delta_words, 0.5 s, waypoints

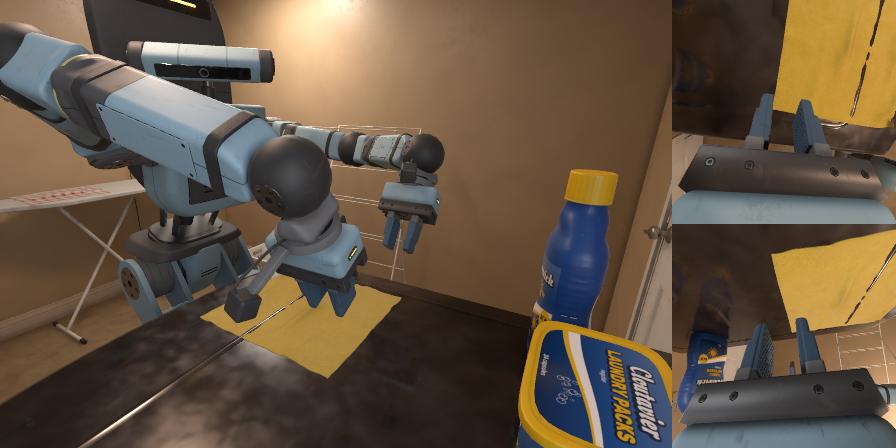R -1 213 402, 23 90 37, -85 0 52, 28. L 116 216 601, -27 85 -46, -86 0 51, 25. Camera 1369, 1 29 96, 100 -2 0

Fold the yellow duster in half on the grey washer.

R down 66 away 5 tipaway 0 L left 2 down 64 near 3 tipaway 0
